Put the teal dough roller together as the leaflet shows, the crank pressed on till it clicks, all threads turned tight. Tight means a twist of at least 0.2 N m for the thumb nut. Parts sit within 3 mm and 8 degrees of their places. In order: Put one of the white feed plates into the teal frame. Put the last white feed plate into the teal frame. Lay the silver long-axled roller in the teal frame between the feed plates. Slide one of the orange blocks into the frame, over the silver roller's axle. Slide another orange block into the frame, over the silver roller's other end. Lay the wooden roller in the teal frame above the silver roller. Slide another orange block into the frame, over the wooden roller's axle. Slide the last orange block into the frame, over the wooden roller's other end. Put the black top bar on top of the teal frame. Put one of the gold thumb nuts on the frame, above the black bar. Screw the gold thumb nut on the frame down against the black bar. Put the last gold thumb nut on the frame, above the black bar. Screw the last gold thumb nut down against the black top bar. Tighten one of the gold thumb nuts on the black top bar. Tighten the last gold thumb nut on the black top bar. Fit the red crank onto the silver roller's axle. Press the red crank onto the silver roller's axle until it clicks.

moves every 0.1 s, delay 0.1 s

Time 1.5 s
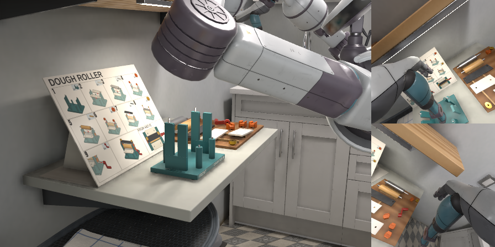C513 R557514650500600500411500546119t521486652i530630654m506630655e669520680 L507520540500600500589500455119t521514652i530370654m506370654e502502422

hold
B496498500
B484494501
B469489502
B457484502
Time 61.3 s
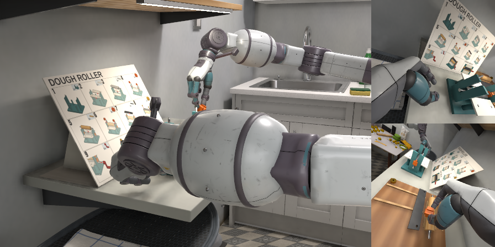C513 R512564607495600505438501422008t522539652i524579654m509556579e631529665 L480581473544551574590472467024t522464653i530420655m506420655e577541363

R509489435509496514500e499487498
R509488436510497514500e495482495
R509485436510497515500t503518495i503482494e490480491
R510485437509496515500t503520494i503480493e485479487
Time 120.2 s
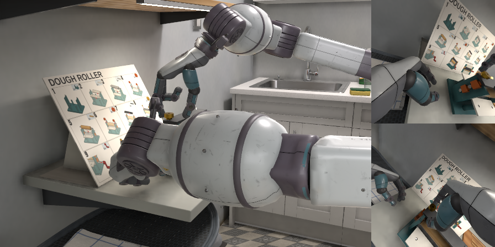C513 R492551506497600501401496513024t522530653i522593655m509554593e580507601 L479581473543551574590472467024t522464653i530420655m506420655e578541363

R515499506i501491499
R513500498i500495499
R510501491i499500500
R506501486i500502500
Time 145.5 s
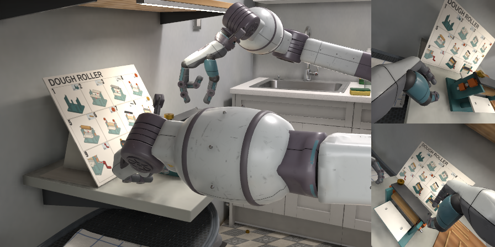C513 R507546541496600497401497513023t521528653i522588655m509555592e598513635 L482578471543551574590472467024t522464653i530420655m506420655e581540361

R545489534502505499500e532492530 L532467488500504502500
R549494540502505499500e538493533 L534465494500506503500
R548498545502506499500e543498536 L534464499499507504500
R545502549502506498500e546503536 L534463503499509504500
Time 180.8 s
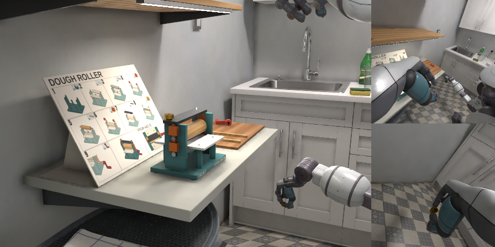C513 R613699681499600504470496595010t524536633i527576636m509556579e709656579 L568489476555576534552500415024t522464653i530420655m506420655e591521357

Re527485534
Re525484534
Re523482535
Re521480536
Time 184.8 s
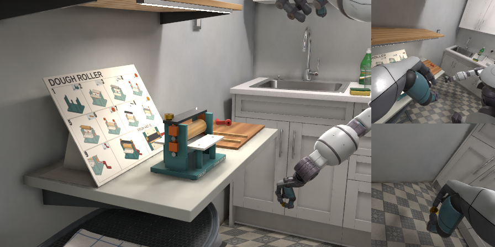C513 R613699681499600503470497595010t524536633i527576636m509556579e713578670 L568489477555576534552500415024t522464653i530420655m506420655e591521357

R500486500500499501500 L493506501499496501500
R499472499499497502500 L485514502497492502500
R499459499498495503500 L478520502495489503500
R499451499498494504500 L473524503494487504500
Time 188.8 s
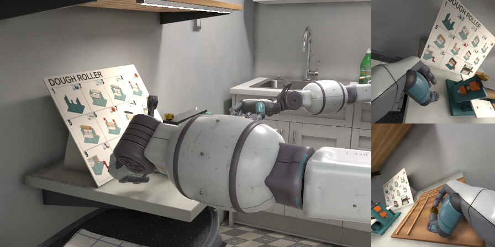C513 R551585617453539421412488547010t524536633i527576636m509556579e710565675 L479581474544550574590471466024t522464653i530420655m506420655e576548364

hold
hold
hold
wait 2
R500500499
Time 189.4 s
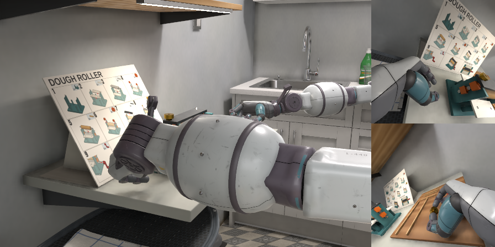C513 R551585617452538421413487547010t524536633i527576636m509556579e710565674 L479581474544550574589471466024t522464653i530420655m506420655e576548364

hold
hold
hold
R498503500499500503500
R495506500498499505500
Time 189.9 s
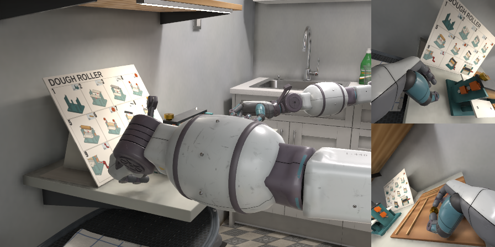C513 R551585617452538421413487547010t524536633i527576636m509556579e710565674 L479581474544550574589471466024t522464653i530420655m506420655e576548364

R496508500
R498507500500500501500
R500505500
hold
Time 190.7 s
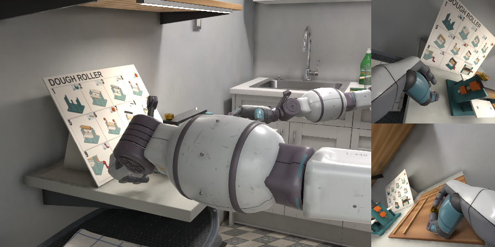C513 R550589617451535420413484546010t525536633i527576636m509556579e710570673 L479581474544550574589471466024t522464653i530420655m506420655e576548364

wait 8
R500501501
R501500502
R501500502
hold
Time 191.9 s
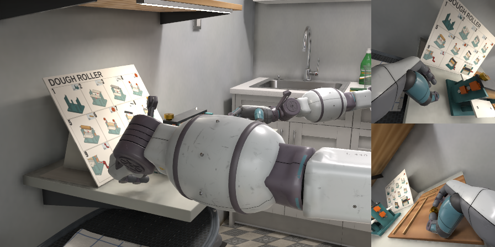C513 R550589617451535420413484546010t525536633i527576636m509556579e710570673 L479581474544550574589471466024t522464653i530420655m506420655e576548364

R501500501
R501500502
hold
hold
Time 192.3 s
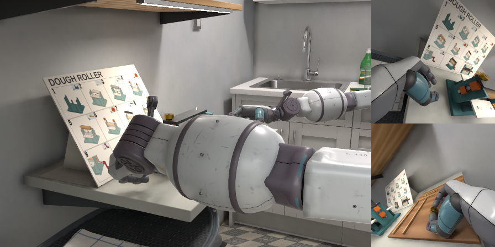C513 R550589618451535420413484546010t525536633i527576636m509556579e711570673 L479581474544550574589471466024t522464653i530420655m506420655e576548364

hold
R500501500500501499500t500502499i501496497
R500501500501501496500
R500500499501501494500i500496498m500500501
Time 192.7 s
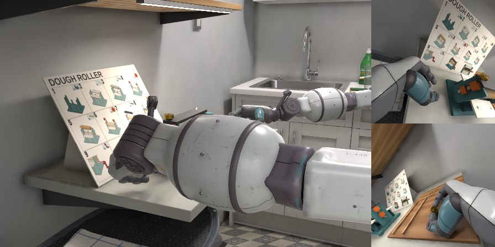C513 R550589618451536421413485547010t526536633i527576635m509556579e710569673 L479581474544550574589471466024t522464653i530420655m506420655e576548364

R500500498501502493500i500497499m500500502
R500500499501502495500t499501500m500500503
Rm500499503
R500501501i500498499m500499503
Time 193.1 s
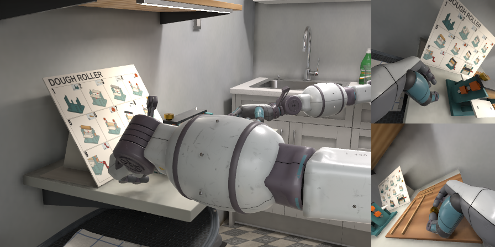C513 R550589618452541422413492549010t525536633i526576635m509555581e709564675 L479581474544550574589471466024t522464653i530420655m506420655e576548364

hold
Rm500500502
R500501500
hold
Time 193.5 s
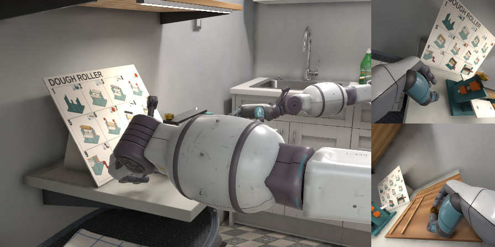C513 R550589618452541423413492549010t524535634i526576635m509554584e709564675 L479581474544550574589471466024t522464653i530420655m506420655e576548364

R500501501
R501501502t500502499
R501501503
R501501503t500503498m500500499
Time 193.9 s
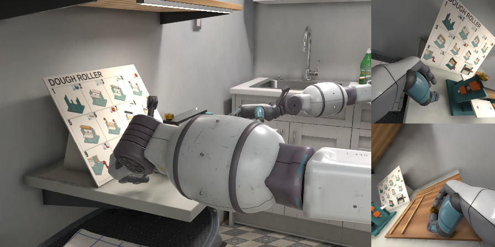C513 R550590618452541423413492549010t524535634i526576635m509555584e710564675 L479581474544550574589471466024t522464653i530420655m506420655e576548364

R501501502
R501501502
R501501502
hold
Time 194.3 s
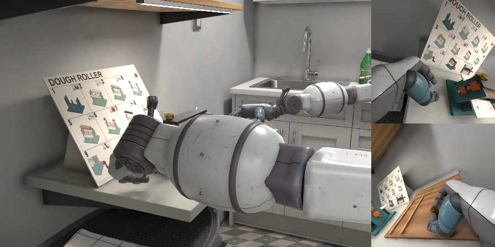C513 R551590619452541423413491549010t524536633i526577635m508555584e710563675 L479581474544550574589471466024t522464653i530420655m506420655e576548364

hold
hold
hold
hold
hold
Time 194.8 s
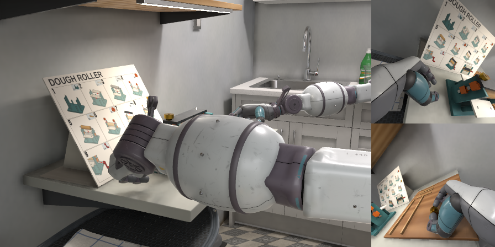C513 R551590619452541423413492549010t524536633i526577635m508555584e711563675 L479581474544550574589471466024t522464653i530420655m506420655e576548364

R500501500
R500501500501500499500
R500501501504499499500
R501500501505499499500
R501500501504500499500
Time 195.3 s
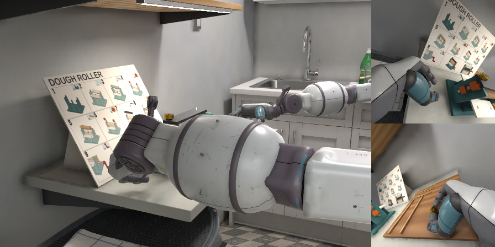C513 R551590620453544424413491548009t524536633i526577635m508555584e711563675 L479581474544550574589471466024t522464653i530420655m506420655e576548364

R500501501504500498500t500501500i500497500
R500500501504500498500
R500500501504500498500t500502499
R501500501
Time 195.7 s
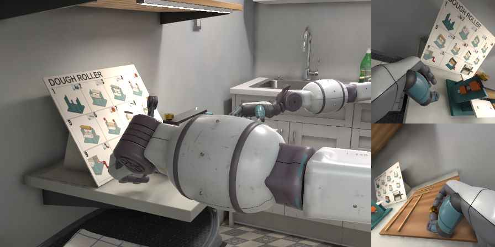C513 R552590620454550426413490548010t525536633i526576635m508555584e710562675 L479581474544550574589471466024t522464653i530420655m506420655e576548364

R501500501502500499500
R501500501502500499500
R501500501502500499500
R501501502502500498500
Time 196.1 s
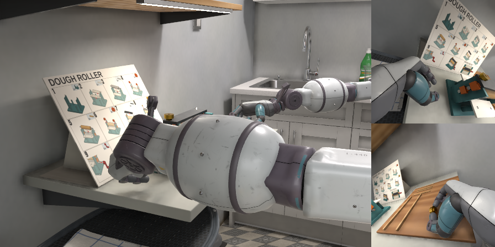C513 R552590621455553428413490547009t525536633i526577636m508555584e710561675 L479581474544550574589471466024t522464653i530420655m506420655e576548364

hold
R500500502
R501500502
R501501502
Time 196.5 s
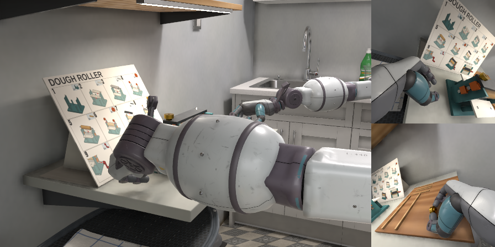C513 R552590622456556429412491547009t525536633i526577636m508555584e710561675 L479581474544550574589471466024t522464653i530420655m506420655e576548364

hold
hold
hold
Rt500501500
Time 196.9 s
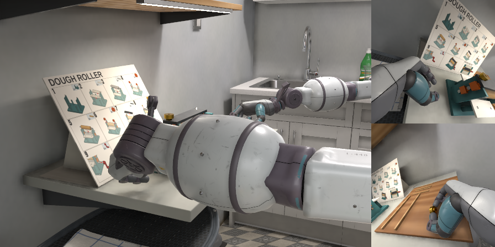C513 R553590622456555429412491547009t525536633i526577636m508555584e711561675 L479581474544550574589471466024t522464653i530420655m506420655e576548364

Ri500499499
Rt500499500i500501500
R500500500
Ri500501500
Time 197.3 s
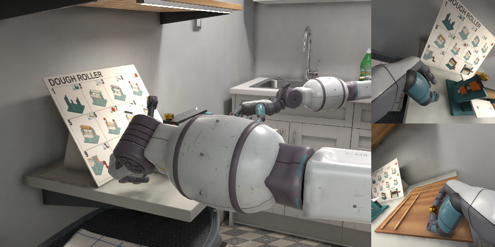C513 R553590622456556429412491547010t525535633i526577636m508555584e711561675 L479581474544550574589471466024t522464653i530420655m506420655e576548364

Rt500499500i500501500
Rt500497500i500502500
Rt500493502i499507500m500500502
Rt499492500i499507500m500500505
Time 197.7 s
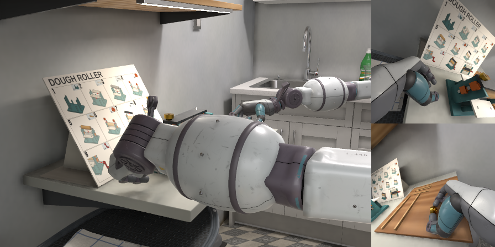C513 R553590622456556429412491547013t525533633i526579636m508555584e711561675 L479581474544550574589471466024t522464653i530420655m506420655e576548364

Rt499493500m500500507
Rm500500506
Rm500500504
Rt499500500
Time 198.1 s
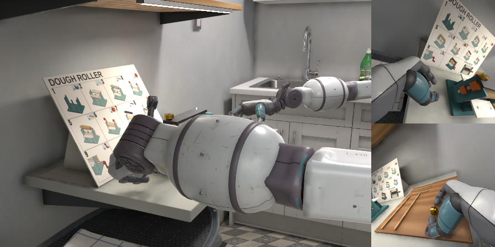C513 R553590622456556429412491547024t525526633i525586636m508554591e711561675 L479581474544550574589471466024t522464653i530420655m506420655e576548364

Rt499501500m500500501
R500500500m500500501
Rt498502500
hold
Rt499502499
Rt499502499
hold
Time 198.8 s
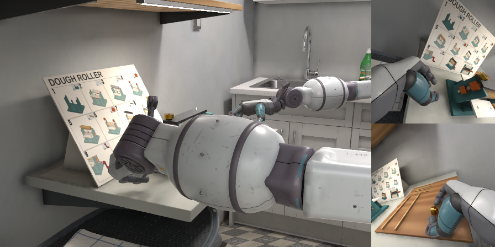C513 R553590622456556429412491547022t524528633i525586636m508554593e711561675 L479581474544550574589471466024t522464653i530420655m506420655e576548364

R500498501
R501494502t499501500
R501490502503500499500
R501487501508500496500t501501501
R500486499511500493500
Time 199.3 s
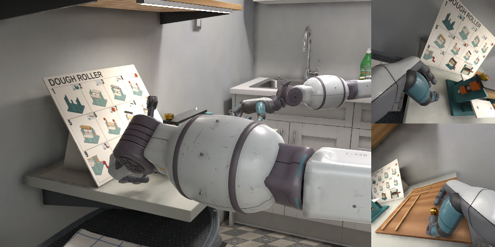C513 R553588623456557430412491547020t523529633i525586636m508554593e711560675 L479581474544550574589471466024t522464653i530420655m506420655e576548364

R499488498513500491500t501501500
R498490498514500491500
R498490498515500491500
R499490498515501491500
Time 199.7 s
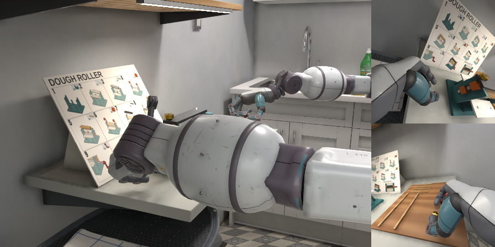C513 R553583623465576445411492546019t524531633i525586636m508554593e703559677 L479581474544550574589471466024t522464653i530420655m506420655e576548364

R499490497515501490500
R498491497514500490500e470496503
R498491497514500491500
R498491497515500491500
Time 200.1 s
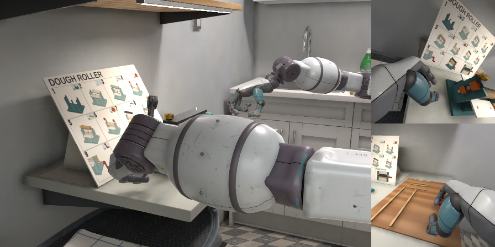C513 R553580623475588461411495545019t524531633i525586636m508554593e694558678 L479581474544550574589471466024t522464653i530420655m506420655e576548364

R498492497515500490500 L500500500
R499494498510500493500
R499497499505500497500
hold
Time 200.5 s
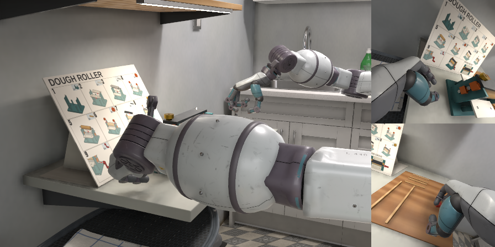C513 R553577623486597478411497545019t524531633i525586636m508554593e682557678 L479581474544550574589471466024t522464653i530420655m506420655e576548364

hold
hold
Rt500499503i499503504
Rt500491512i497513513
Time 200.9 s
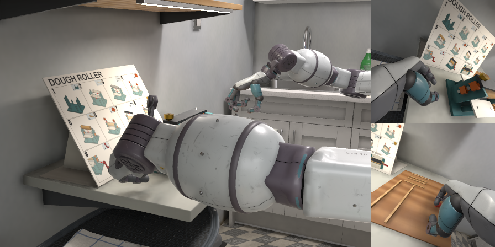C513 R553577623486597480411497545019t524531633i525586636m508554593e681557678 L479581474544550574589471466024t522464653i530420655m506420655e576548364

Rt500475520i496529518
Rt499464516i498533513
Rt501467507i500526504
Rt498481500
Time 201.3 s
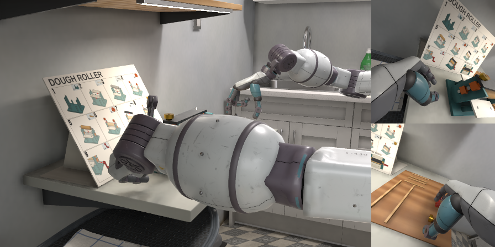C513 R553577623486597480411497545066t524501654i521620655m508554593e681557678 L479581474544550574589471466024t522464653i530420655m506420655e576548364

Rt498491498i500506498
Ri500503499
hold
hold
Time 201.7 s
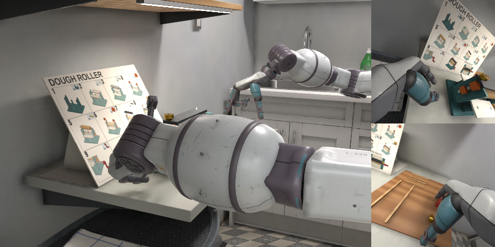C513 R553577623486597480411497545083t522487652i522627654m508554593e681557678 L479581474544550574589471466024t522464653i530420655m506420655e576548364

hold
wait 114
R503489500508501496500t500508501i500497501
R505478498516501492500t500512502i500493502
R500472488522502488500t500514501i500490501
